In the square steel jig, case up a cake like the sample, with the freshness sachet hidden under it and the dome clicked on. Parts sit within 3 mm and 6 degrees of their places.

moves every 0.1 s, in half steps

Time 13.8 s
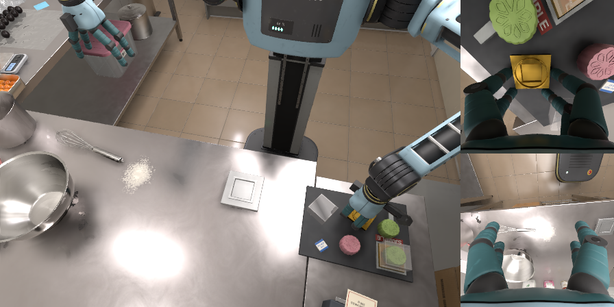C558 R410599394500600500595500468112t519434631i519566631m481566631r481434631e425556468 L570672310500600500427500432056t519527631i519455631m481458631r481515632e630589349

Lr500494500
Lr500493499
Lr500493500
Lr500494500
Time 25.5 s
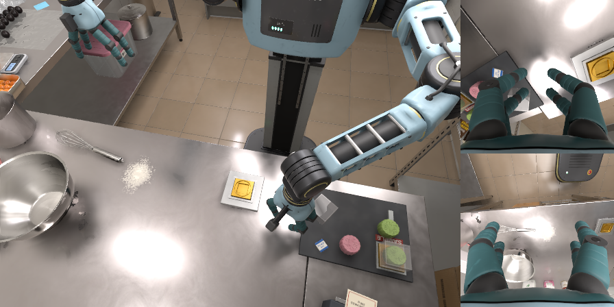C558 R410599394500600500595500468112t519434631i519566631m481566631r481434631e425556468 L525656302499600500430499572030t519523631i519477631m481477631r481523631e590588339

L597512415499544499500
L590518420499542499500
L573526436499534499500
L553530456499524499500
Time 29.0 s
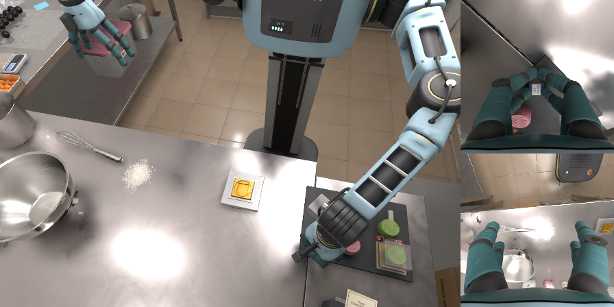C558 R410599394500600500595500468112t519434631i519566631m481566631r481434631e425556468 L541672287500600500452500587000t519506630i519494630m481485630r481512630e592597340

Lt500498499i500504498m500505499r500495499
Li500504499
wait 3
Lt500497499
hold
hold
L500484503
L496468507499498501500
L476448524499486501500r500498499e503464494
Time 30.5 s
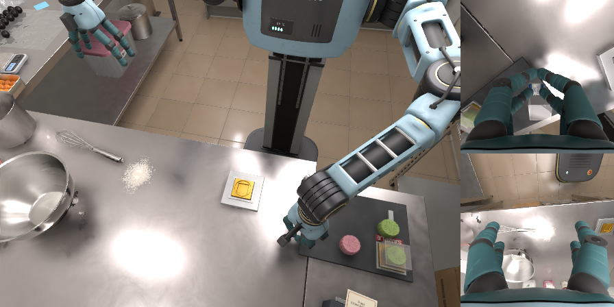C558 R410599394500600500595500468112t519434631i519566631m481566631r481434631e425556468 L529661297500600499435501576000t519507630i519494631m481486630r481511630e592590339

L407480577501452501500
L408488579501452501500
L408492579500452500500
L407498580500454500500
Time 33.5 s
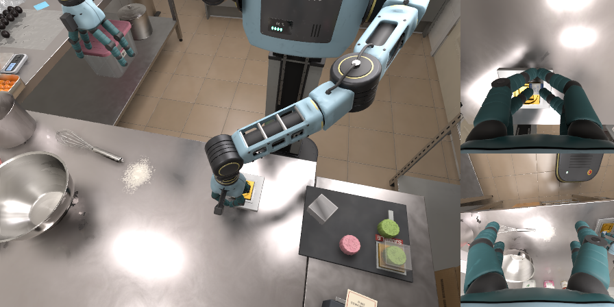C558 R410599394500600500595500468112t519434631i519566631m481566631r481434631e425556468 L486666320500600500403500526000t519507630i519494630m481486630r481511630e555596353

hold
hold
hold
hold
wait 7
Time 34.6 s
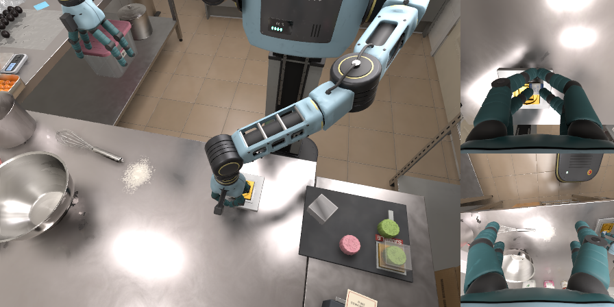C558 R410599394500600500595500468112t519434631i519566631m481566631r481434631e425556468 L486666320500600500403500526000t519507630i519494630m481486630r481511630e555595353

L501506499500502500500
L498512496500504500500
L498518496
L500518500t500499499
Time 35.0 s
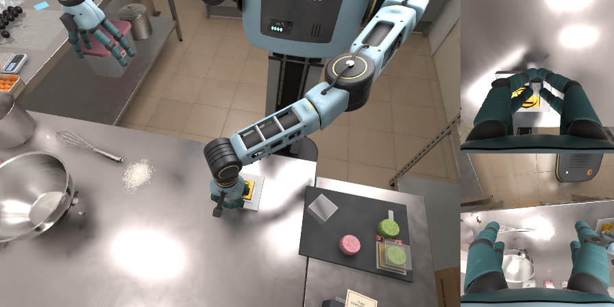C558 R410599394500600500595500468112t519434631i519566631m481566631r481434631e425556468 L486668320500600500404500527000t519507630i519494630m481486630r481511630e553597354

L501514501
hold
Li500503499
Lt500498500m500502500
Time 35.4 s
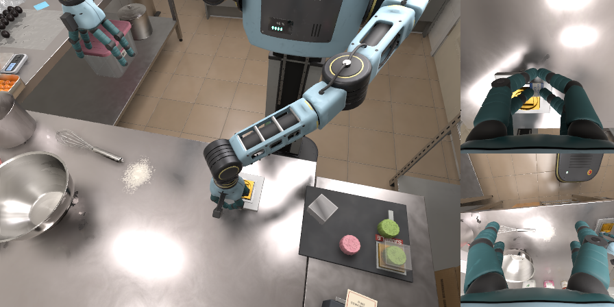C558 R410599394500600500595500468112t519434631i519566631m481566631r481434631e425556468 L486668319500600500404500527000t519507630i519494630m481487629r481512630e552597355

hold
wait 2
L506488505
L510472509
L522470517499498501500
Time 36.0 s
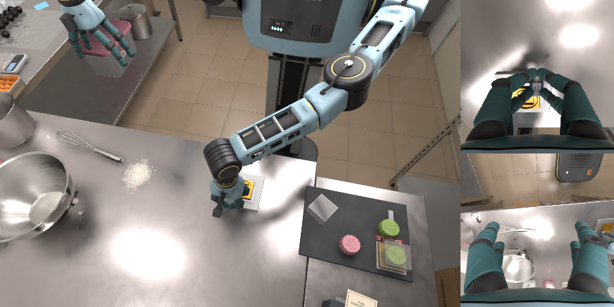C558 R410599394500600500595500468112t519434631i519566631m481566631r481434631e425556468 L486668320500600500404500527000t519507631i519493630m481487630r481512630e553597354

L535476526499496501500
L546488533t500498499
L544496532501496501500
L531498522
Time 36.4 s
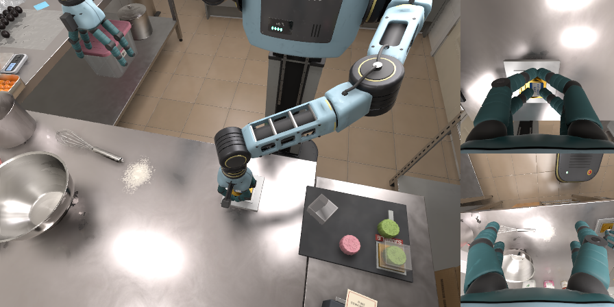C558 R410599394500600500595500468112t519434631i519566631m481566631r481434631e425556468 L491665324499600499403500526000t519507630i519493630m481486630r481511630e564593347

R501500501
hold
hold
hold
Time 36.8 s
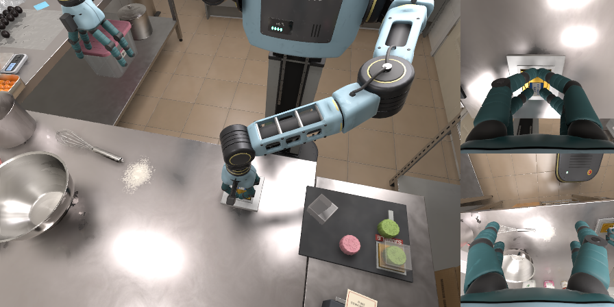C558 R409599394500600500595500468112t519434631i519566631m481566631r481434631e425556468 L493665325499600500403499525000t519507630i519493630m481486630r481511630e566593346

hold
L504500501t500498499i500504498
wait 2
Li500504499
hold
L503504500500498500500
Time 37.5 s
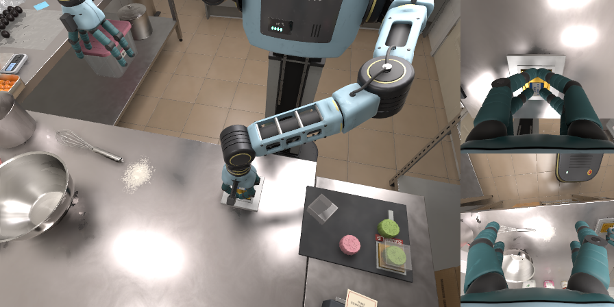C558 R410599394500600500595500468112t519434631i519566631m481566631r481434631e425556468 L493665325499600500403499525000t519507630i519494630m481486630r481511630e566593346

L503510497
L503516497
L503516497
L503514500i500503498
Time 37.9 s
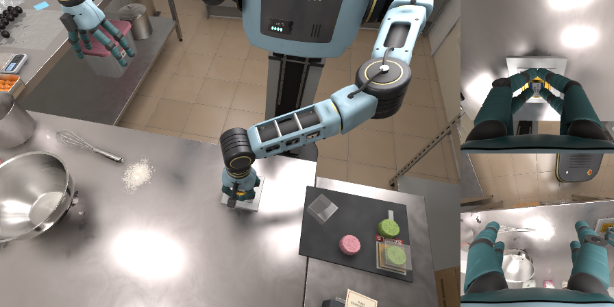C558 R410599394500600500595500468112t519434631i519566631m481566631r481434631e425556468 L493667325500600500403500524000t519507630i519494631m481486630r481511630e565594346

L503512503
L504510504
L503508505
L503506503
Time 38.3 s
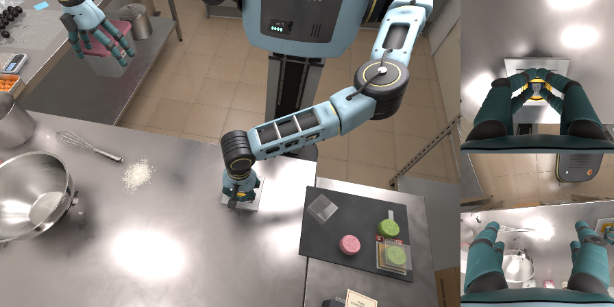C558 R410599394500600500595500468112t519434631i519566631m481566631r481434631e425556468 L493669325500600500403500524000t519507630i519494630m481486630r481511630e565595346

L503504503
hold
hold
hold
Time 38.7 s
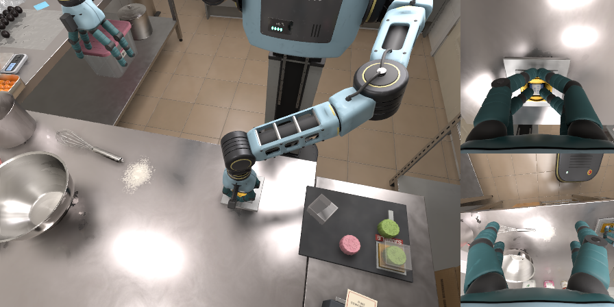C558 R410599394500600500595500468112t519434631i519566631m481566631r481434631e425556468 L493670325500600500403500524000t519507630i519494630m481486630r481511630e565595346

hold
L501500501499500499500i500503499
Lt500501500i500500499m500501500r500499500
Lt500506501i500494501m500499501r500502501
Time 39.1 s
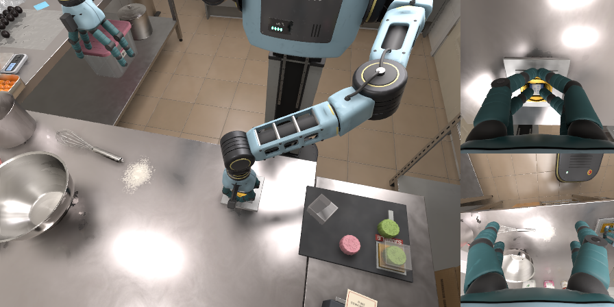C558 R410599394500600500595500468112t519434631i519566631m481566631r481434631e425556468 L493670325500600500403500524000t519507630i519493630m481486630r481511630e565595347

L504496501t500509501i500491501m500498501r500504501
L507480501
L517462499t500506500i500493500m500495500r500507501
L548448489t500515500i500484500m500484500r500517500
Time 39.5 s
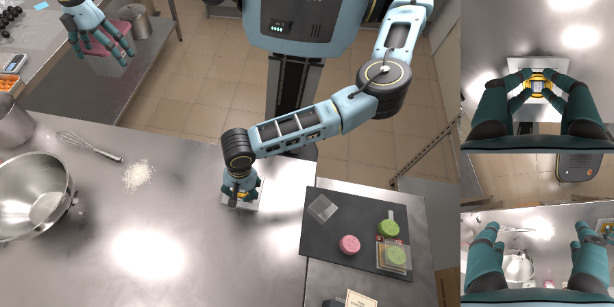C558 R409599394500600500595500468112t519434631i519566631m481566631r481434631e425556468 L494666325500600499403500524016t519517631i519484631m481483631r481516631e566594346

L582444480t500514500i500485500
L616450469501502499500t500511500
L635460466r500505500e622464469
L642472464
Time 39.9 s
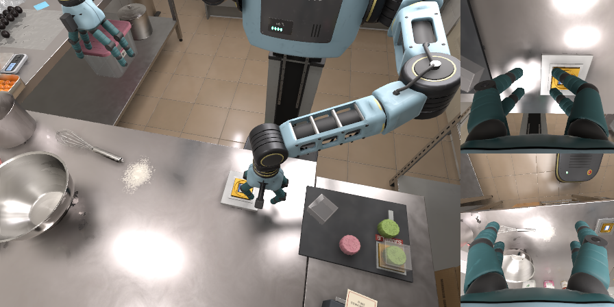C558 R410599394500600500595500468112t519434631i519566631m481566631r481434631e425556468 L512659320500600499403500525043t519530631i519471631m481470631r481530631e582588340

L645478464
L645484464501502499500
L647488462
L647494462
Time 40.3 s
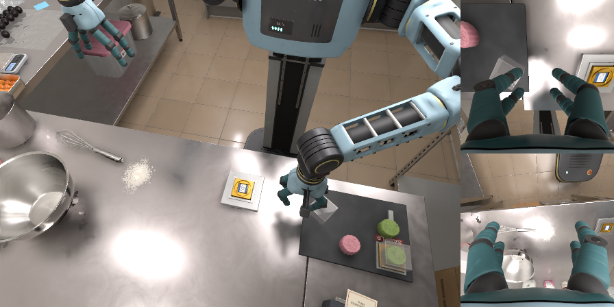C558 R410599394501600500595500468112t519434631i519566631m481566631r481434631e425556468 L534656314500600499403500526044t519530631i519470631m481470631r481530631e603585340

L648496461
L649500462501502499500
L649502462
L647506462501502499500e592498542
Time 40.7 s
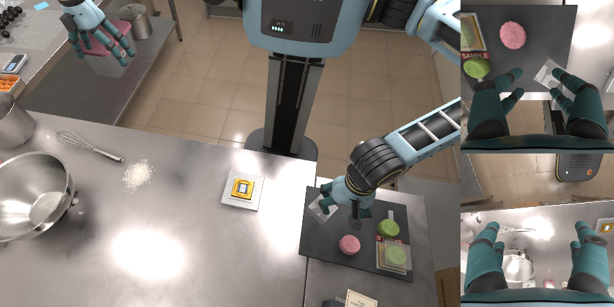C558 R410599394501600500595500468112t519434631i519566631m481566631r481434631e425556468 L555656308500600499404500526044t519530631i519470631m481470631r481530631e621585344

L645508464e579498541
L642514464
L635518466
L612526471500502500500
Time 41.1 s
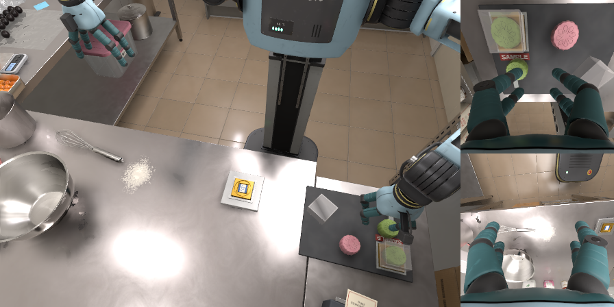C558 R410599394500600500595500468112t519434631i519566631m481566631r481434631e425557468 L578658302500600500404500527044t519530631i519470631m481470631r481530631e634585351

L585528480
L550522489
hold
hold
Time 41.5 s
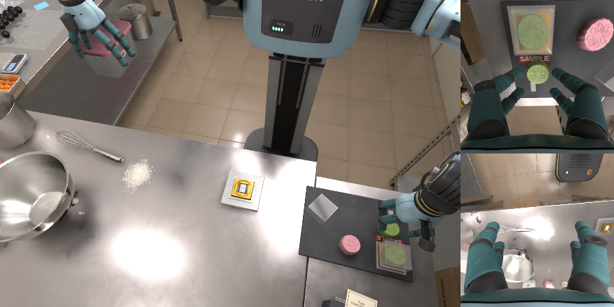C558 R410599394500600500595500468112t519434631i519566631m481566631r481434631e425557468 L589662299500600500404500528044t519530631i519470631m481470631r481530631e638587354

hold
hold
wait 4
L499500501
hold
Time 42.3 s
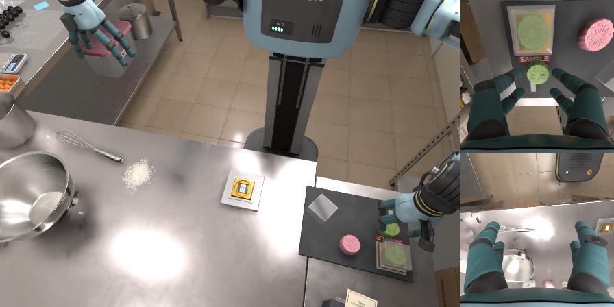C558 R410599394500600500595500468112t519434631i519566631m481566631r481434631e425557468 L589662299500600500404500528044t519530631i519470631m481470631r481530631e638587354

L499500501
hold
hold
L499520501
L499540501
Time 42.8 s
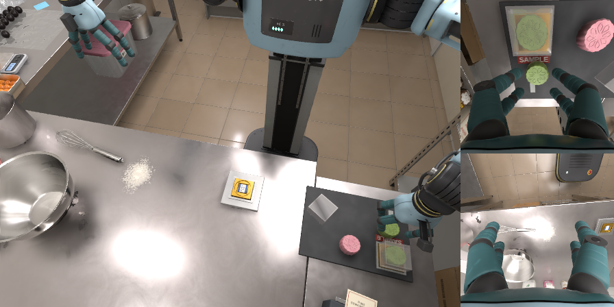C558 R410599394500600500595500468112t519434631i519566631m481566631r481434631e425557468 L588662299500600500404500528044t519530631i519470631m481470631r481530631e637587354

L499550501
L501548501499498499500
L501530501
L500516503
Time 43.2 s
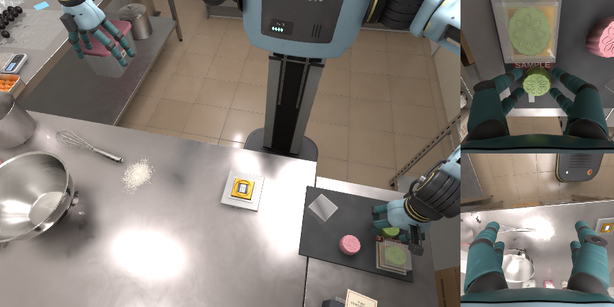C558 R410599394500600500595500468112t519434631i519566631m481566631r481434631e425557468 L588670299501600500404501527044t519530631i519470631m481470631r481530631e636589353

hold
Lt500495500i500505500m500505500r500495500
hold
Lt500495500i500505500r500495500
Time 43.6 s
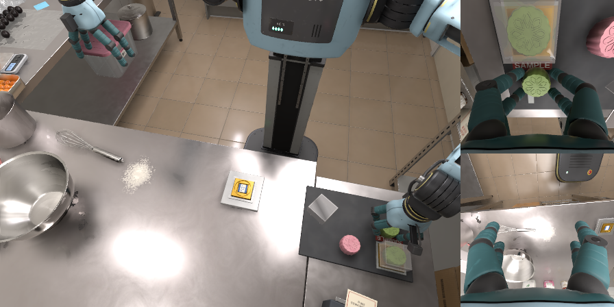C558 R410599394500600500595500468112t519434631i519566631m481566631r481434631e425557468 L588671299501600500404501527037t519527631i519473631m481473631r481527631e636590353

Lt500495500i500505500m500505500r500495500
Lt500495500i500505500m500505500r500495500
Lt500495500i500505500m500505500r500495500
Lt500494500i500505500m500505500r500495500
Lt500498499i500503499m500502499r500497499
Lt500495498i500508498m500507498r500493498
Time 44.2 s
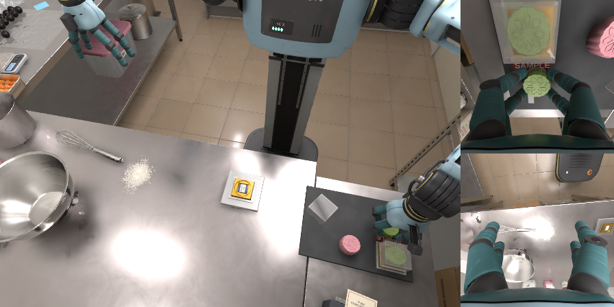C558 R410599394500600500595500468112t519434631i519566631m481566631r481434631e425557468 L588671299501600500404501527027t519521632i519477632m481477631r481522631e636590353

Lt500496498
Lr500494498
Li500507498
hold
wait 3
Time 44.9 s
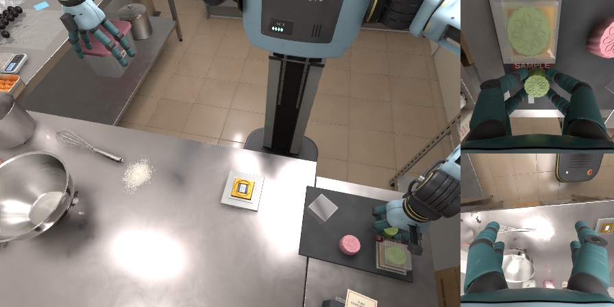C558 R410599394500600500595500468112t519434631i519566631m481566631r481434631e425557468 L588671299501600500404501527024t519520631i519479631m481479631r481520631e636590353

L497480503501502501500
L486462506
L456446517500506503500
L421442528501510501500
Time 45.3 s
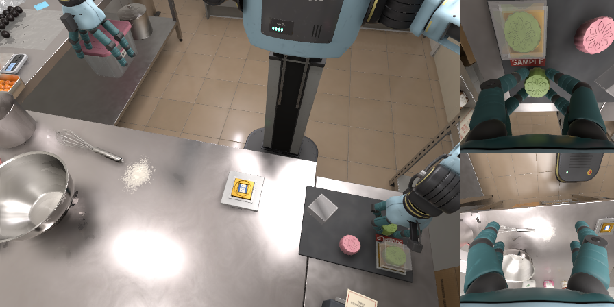C558 R410599394500600500595500468112t519434631i519566631m481566631r481434631e425557468 L584665300500600500404500529023t519520631i519480631m481479631r481520630e636588353

L390450539501512501500e457480470
L372458544500514500500e440480462
L364470547500514500500e431484460
L362478549500516500500e421492459
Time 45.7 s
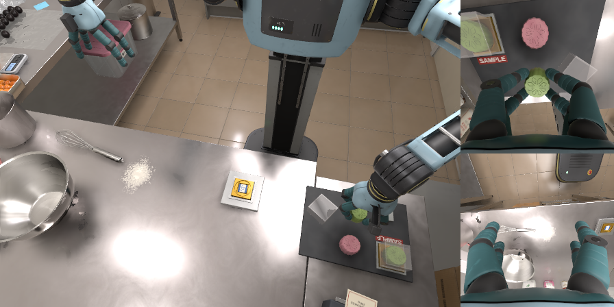C558 R410599394500600500595500468112t519434631i519566631m481566631r481434631e425556468 L564659306500600500407500536023t519519630i519480631m481479631r481520630e628585348

L361482550501516501500e410496460
L361486550501516501500e402494463
L361490547500516503500
L361494547499516501500
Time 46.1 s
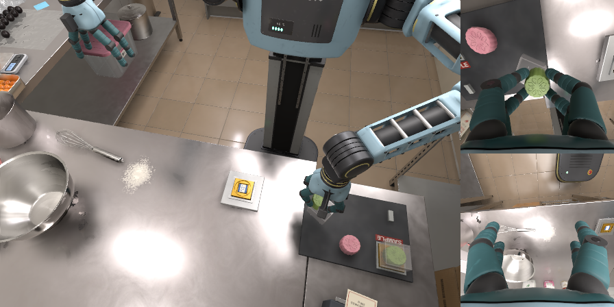C558 R410599394500600500595500468112t519434631i519566631m481566631r481434631e425556468 L544657313500600500410500543023t519519630i519480631m481479631r481520630e613584342

L361496547499516501500
L361500550499516501500
L361504550500516503500
L362508549500516503500
